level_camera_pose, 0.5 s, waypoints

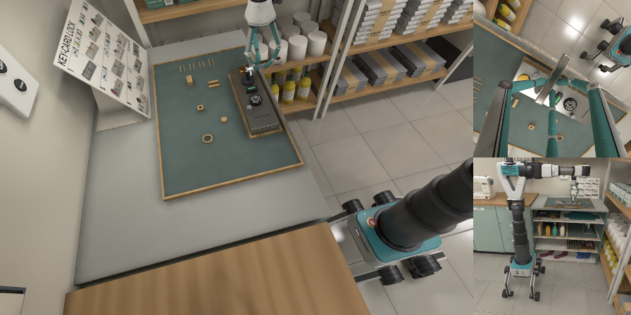R 45 493 672, 3 100 1, 26 1 -97, 21, tips 0 -21 199, 13 8 199, -13 8 199. Base. Camera 1466, -6 84 53, 100 7 0
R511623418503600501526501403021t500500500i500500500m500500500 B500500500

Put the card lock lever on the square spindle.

R511625418503600501526501403007t500508498i499496499m502495499
